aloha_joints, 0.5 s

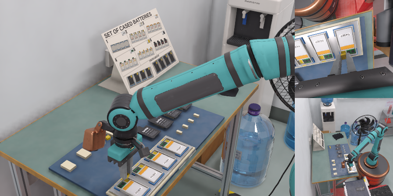R joints -25 0 119 0 61 27, 552 232 65, 1 0 -100, 2 100 0, 15. Camera 34 904 863, 47 -71 -53, -84 -55 0
[-0.444, -0.004, 2.083, -0.004, 1.058, 0.464, 0.14]

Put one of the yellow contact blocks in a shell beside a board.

[-0.444, 0.001, 2.091, -0.002, 1.049, 0.462, 0.11]
